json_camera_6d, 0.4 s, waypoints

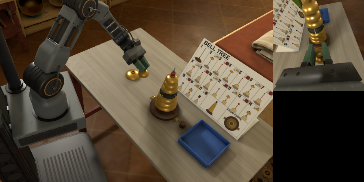R 36 -114 1200, 61 79 -8, -70 49 -52, 21. Base. Camera 1734, 8 -67 -74
{"arm": {"position": [0.036, -0.114, 1.200], "rotation": [0.372, -0.373, -0.850, -0.701, 0.488, -0.521], "gripper": 0.021}, "base": [0.000, 0.000, 0.000]}

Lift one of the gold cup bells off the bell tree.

{"arm": {"position": [0.022, -0.055, 1.273], "rotation": [0.367, -0.369, -0.854, -0.713, 0.478, -0.513], "gripper": 0.012}, "base": [0.000, 0.000, 0.000]}
